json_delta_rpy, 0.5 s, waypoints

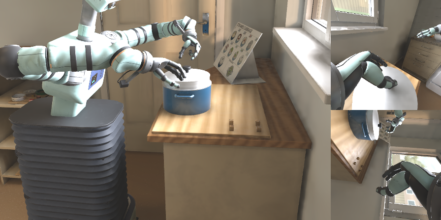R 519 -338 264, 76 0 -64, 22 94 26, 31, tips 13 18 105, 18 61 105, 3 62 106. L 501 91 236, -38 -67 -64, -87 50 -1, 30, tips 13 -10 104, 13 -69 106, 6 -37 62. Base. Camera 648 -1375 589, -15 92 -37, 99 15 -3

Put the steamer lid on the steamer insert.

{"right": {"position": {"x": 0.0, "y": 0.2, "z": 0.0}, "rotation": {"roll": 0.1, "pitch": 0.0, "yaw": 0.0}, "thumb": {"thumb_x": -0.7, "thumb_y": 0.3, "thumb_z": 0.0}, "index": {"index_x": 0.0, "index_y": -0.3, "index_z": 0.0}}, "left": {"position": {"x": 12.2, "y": 101.5, "z": 26.6}, "grip": 0.37, "thumb": {"thumb_x": -0.1, "thumb_y": -0.3, "thumb_z": 0.0}, "index": {"index_x": 0.1, "index_y": -0.4, "index_z": 0.0}, "middle": {"middle_x": 0.0, "middle_y": 0.0, "middle_z": 0.1}}, "base": {"forward": -0.2, "left": -0.2, "turn_left": 0.0}}
